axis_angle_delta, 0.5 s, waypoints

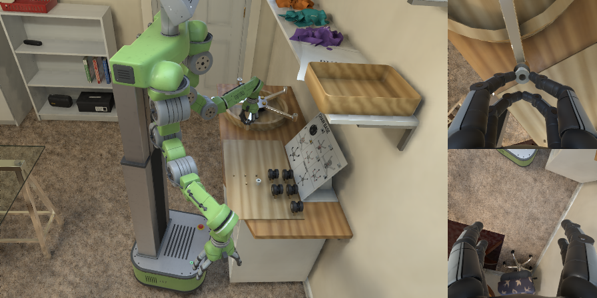R 326 -512 975, 0 0 -100, 86 52 0, 126, tips 18 -74 147, 18 74 147, -18 74 147, -18 -74 147. L 336 455 898, -5 5 -100, 93 -35 -6, 18, tips 19 16 147, 18 -17 146, -18 -5 142, -18 5 142. Base. Camera 368 -1068 1978, -8 75 -65, 98 16 7

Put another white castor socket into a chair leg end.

right position: 0.0 0.0 0.0
left position: -0.1 0.1 -0.1; rotation: -0.68 -0.73 0.01 4.4; gripper: 0.3; thumb: 0.0 -2.0 -0.9; index: 0.0 2.8 -1.3; middle: 0.0 1.5 -0.7; ring: 0.0 -1.5 -0.7
base: 0.0 0.0 0.0
